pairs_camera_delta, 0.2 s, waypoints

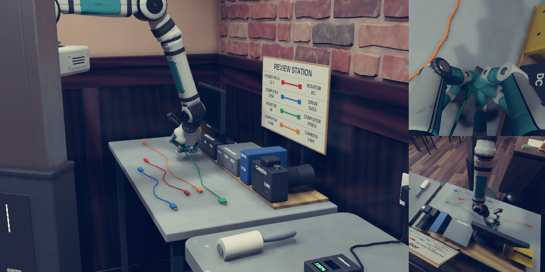R -84 49 1896, -18 55 81, 98 19 9, 13, tips 0 -14 139, 7 -3 136, 8 10 139, -4 16 140, -15 -13 141. Base. Camera 550, -1 -97 -24

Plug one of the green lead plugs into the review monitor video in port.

position x=-3 y=-16 z=-9 rotation rx=+0.0 ry=-0.1 rz=+0.0 grip=-13 thumb thumb_x=+0 thumb_y=+2 thumb_z=-1 index index_x=-3 index_y=+1 index_z=-2 middle middle_x=-5 middle_y=-6 middle_z=-5 ring ring_x=+2 ring_y=-14 ring_z=-7 little little_x=+12 little_y=+13 little_z=-9
